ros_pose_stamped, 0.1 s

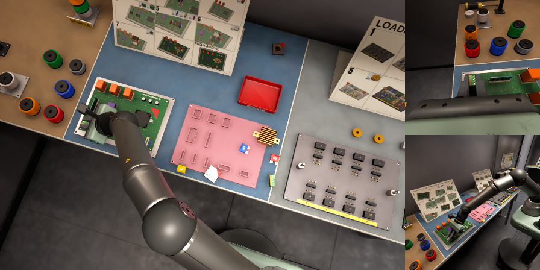R 342 691 46, -1 74 -67, 100 2 0, 13. Base. Camera 177 256 1048, 23 7 -97, 31 -95 0
pose: {position: {x: 0.3422, y: 0.6910, z: 0.0460}, orientation: {x: -0.642, y: -0.652, z: -0.283, w: 0.288}}
gripper: {position: 0.0127}
base: {forward: 0.0000, left: 0.0000, turn_left: 0.000}

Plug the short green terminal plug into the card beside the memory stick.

pose: {position: {x: 0.3425, y: 0.6901, z: 0.0331}, orientation: {x: -0.643, y: -0.653, z: -0.280, w: 0.285}}
gripper: {position: 0.0000}
